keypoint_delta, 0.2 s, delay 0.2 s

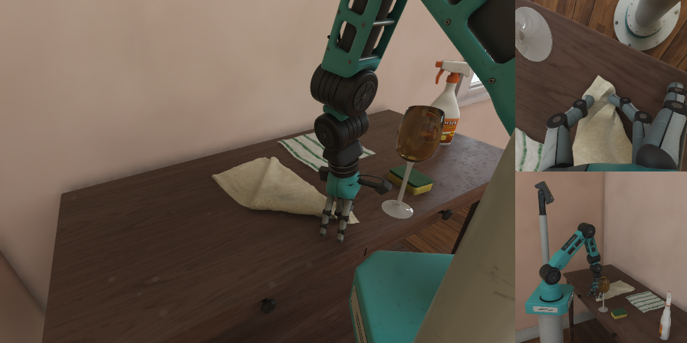R 191 425 506, 20 97 10, -57 20 -80, 19, tips 0 -17 122, 19 84 110, 0 16 123, -19 84 110. Camera 452, -2 52 85, 100 3 0

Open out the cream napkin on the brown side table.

R499494500504500505497502496t500497500i500502498m500502500r500502498
